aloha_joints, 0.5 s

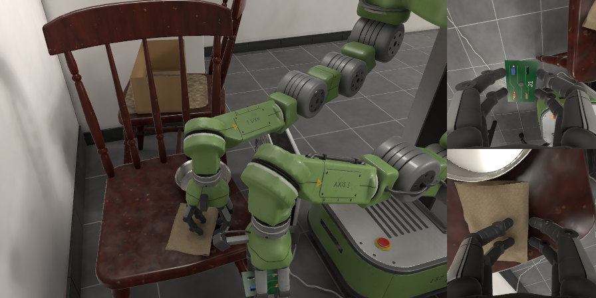R joints -26 69 10 20 137 124 7, 652 84 451, -1 0 -100, -91 41 1, 24, tips 18 -20 146, 18 20 146, -18 20 146, -18 -20 146. L joints 11 30 74 12 68 -157 137, 600 298 523, 0 0 -100, -17 -99 0, 46, tips 18 30 147, 18 -32 146, -18 -31 146, -18 31 146. Torso joints 160. Camera 770 635 1100, -22 -77 -60, -96 28 -1
[0.189, 0.521, 1.289, 0.215, 1.183, -2.739, 2.396, 0.36, 0.018, 0.030, 0.147, 0.018, -0.032, 0.146, -0.018, -0.031, 0.146, -0.018, 0.031, 0.146, -0.456, 1.212, 0.166, 0.358, 2.395, 2.158, 0.123, 0.19, 0.018, -0.020, 0.146, 0.018, 0.020, 0.146, -0.018, 0.020, 0.146, -0.018, -0.020, 0.146, 0.160]

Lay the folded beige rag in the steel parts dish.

[0.189, 0.522, 1.287, 0.215, 1.183, -2.739, 2.396, 0.25, 0.018, 0.025, 0.145, 0.018, -0.023, 0.145, -0.018, -0.023, 0.145, -0.018, 0.023, 0.145, -0.456, 1.216, 0.151, 0.361, 2.403, 2.145, 0.131, 0.18, 0.018, -0.019, 0.146, 0.018, 0.019, 0.146, -0.018, 0.020, 0.146, -0.018, -0.019, 0.146, 0.160]
